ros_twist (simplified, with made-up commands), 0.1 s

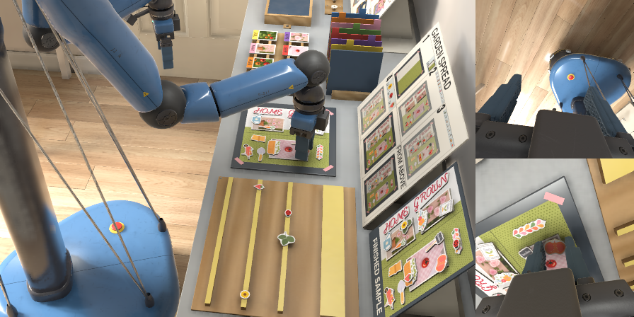R 559 -185 32, 0 0 -100, -58 -82 0, 31. L 301 290 36, 0 0 -100, 0 -100 0, 94. Base. Camera 168 -1175 953, 17 72 -67, 97 -23 0

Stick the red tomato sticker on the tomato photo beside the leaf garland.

right_twist: {linear: {x: 0.000, y: 0.000, z: 0.000}, angular: {x: 0.00, y: 0.00, z: 0.00}}
right_gripper: {position: 0.023}
left_twist: {linear: {x: 0.000, y: 0.000, z: 0.000}, angular: {x: 0.00, y: 0.00, z: 0.00}}
left_gripper: {position: 0.094}
cmd_vel: {linear: {x: 0.000, y: 0.000}, angular: {z: 0.00}}
